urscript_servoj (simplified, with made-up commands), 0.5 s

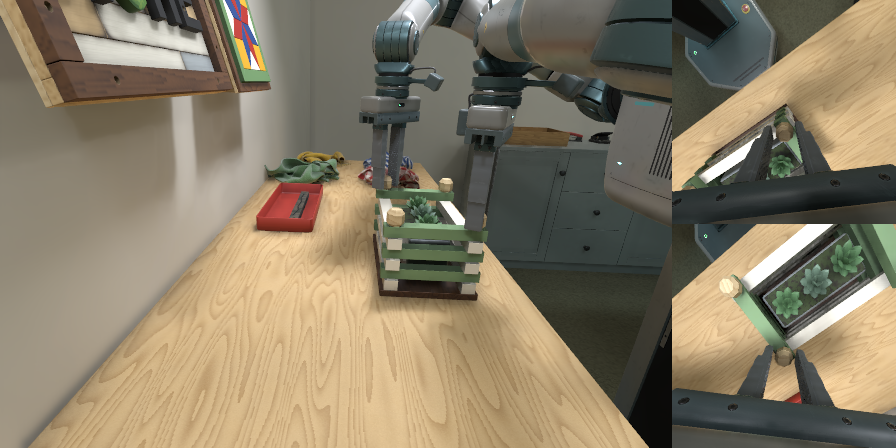R joints 122 25 -122 108 -66 67 115, 561 -112 936, 0 0 -100, 71 71 0, 36. L joints 97 31 -85 129 100 -93 -110, 440 98 936, 0 0 -100, 46 89 0, 36. Torso joints 608. Base. Camera 644 653 1127, 2 -94 -35, -100 -3 3
right: servoj([2.1247, 0.4364, -2.1315, 1.8842, -1.1565, 1.1635, 2.0031])
right: rq_move(183)
left: servoj([1.6892, 0.5475, -1.4773, 2.2442, 1.7474, -1.6300, -1.9115])
left: rq_move(183)
set_torso([0.608])
set_base([0.000, 0.000, 0.0000])

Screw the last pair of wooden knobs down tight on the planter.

right: servoj([2.0160, 0.4887, -1.9780, 1.8848, -1.2472, 1.2872, 0.8232])
left: servoj([1.7518, 0.5533, -1.5534, 2.2454, 1.7611, -1.5582, -0.6938])
set_torso([0.609])
set_base([0.000, 0.000, 0.0001])
